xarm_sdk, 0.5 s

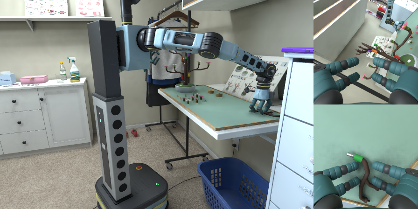R 443 -608 821, 0 0 -100, 100 5 0, 24, tips 19 -20 109, 19 20 109, -19 20 109, -19 -20 109. L 423 198 1097, 42 -89 17, -32 -32 -89, 24, tips 18 20 109, 19 -20 109, -19 -20 109, -19 20 109. Base. Camera -526 -1061 1168, 56 78 -29, 80 -59 -3
right.set_servo_cartesian([443.2, -608.1, 820.8, -179.9, 0.0, 92.8])
right.set_gripper_position(181)
right.move_thumb(18.6, -20.0, 108.6)
right.move_index(18.6, 20.0, 109.1)
right.move_middle(-18.6, 19.9, 109.1)
right.move_ring(-18.6, -20.0, 109.1)
left.set_servo_cartesian([423.2, 198.3, 1097.1, -79.0, -24.8, -159.6])
left.set_gripper_position(180)
left.move_thumb(18.5, 20.2, 109.1)
left.move_index(18.6, -19.7, 108.6)
left.move_middle(-18.6, -20.2, 108.8)
left.move_ring(-18.6, 20.1, 109.1)
base.move(0.0, 0.0, 0.0)

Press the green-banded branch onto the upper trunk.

right.set_servo_cartesian([442.3, -607.6, 818.4, -179.7, -0.1, 92.9])
right.set_gripper_position(68)
right.move_thumb(18.6, -12.3, 108.7)
right.move_index(18.6, 11.4, 108.9)
right.move_middle(-18.6, 11.9, 108.9)
right.move_ring(-18.6, -12.4, 108.9)
left.set_servo_cartesian([423.3, 197.9, 1097.2, -79.1, -24.8, -159.6])
left.set_gripper_position(182)
left.move_thumb(18.5, 20.3, 109.1)
left.move_index(18.6, -19.9, 108.7)
left.move_middle(-18.6, -19.6, 108.9)
left.move_ring(-18.6, 20.3, 109.2)
